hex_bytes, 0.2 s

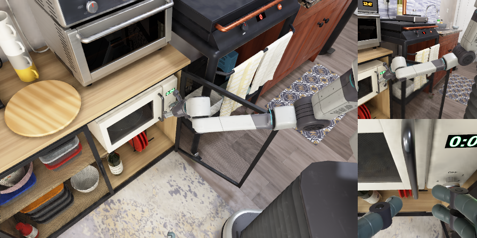R 14 921 718, -45 74 49, 73 -1 69, 31, tips 0 -25 145, 12 24 147, -12 23 146. L 87 543 84, 25 7 97, 97 -1 -25, 126, tips 0 75 145, 12 -74 147, -12 -74 147. Camera 1093, 5 81 59, 100 -6 0

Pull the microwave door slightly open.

7FF7ED80C800800800BEA800800800800800800800800800800800800800800800000800800800800800800800800800
